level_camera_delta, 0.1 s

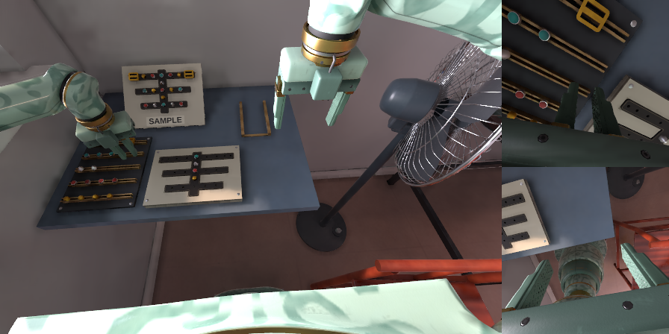R 101 264 283, 0 100 0, 100 0 8, 90. L -348 455 351, 1 100 1, 93 -2 36, 19. Base. Camera 506, 0 83 55, 100 0 0

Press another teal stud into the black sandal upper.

R500500500 L452501516500486500500 B500500500
